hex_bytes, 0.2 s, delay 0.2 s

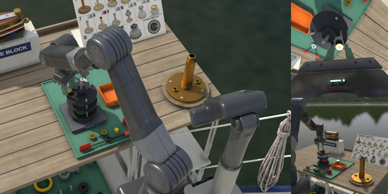R -205 1410 1238, 0 100 0, -49 0 -87, 33. Base. Camera 1580, 5 76 65, 100 -6 0

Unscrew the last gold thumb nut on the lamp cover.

801804808800800800FFF800800800
